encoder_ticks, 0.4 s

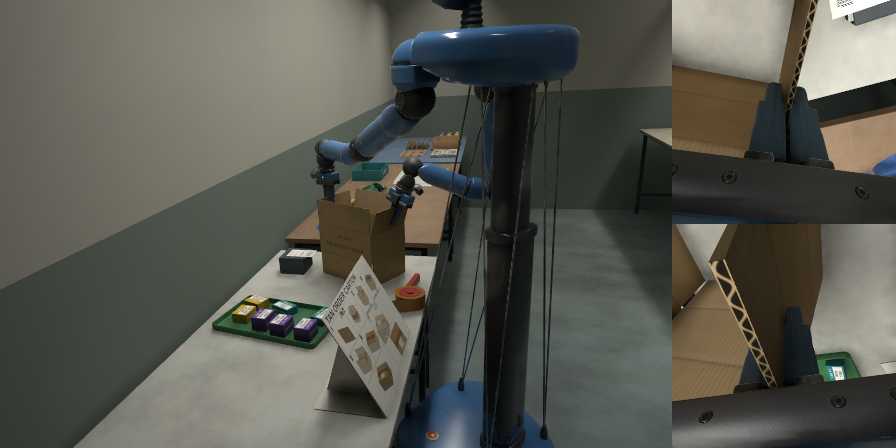R joints -34 -11 124 0 -91 -57, 374 -15 255, 31 22 -93, -95 1 -31, 7. L joints -18 55 35 1 -93 -72, 674 22 298, -5 0 -100, 100 0 -5, 7. Torso joints 831. Base. Camera -817 1428 850, 69 -66 -30, -71 -71 -7
1660,1918,3462,2053,1014,1397,7,1845,2674,2448,2056,988,1225,7,831,0,0,2048

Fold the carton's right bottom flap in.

1685,1906,3468,2062,1019,1373,36,1833,2698,2396,2057,1015,1239,0,831,0,0,2048
